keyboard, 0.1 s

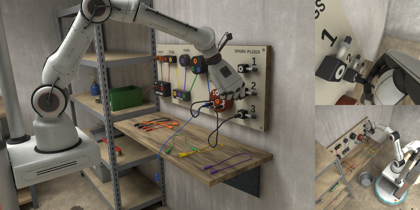R 302 301 1198, 17 74 65, 50 50 -70, 0, tips 25 56 154, 26 77 158, 9 64 88, -14 61 79, -31 59 72. Base. Camera 1315, -2 26 97, 100 7 0

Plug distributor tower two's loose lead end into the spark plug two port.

> d1 w1
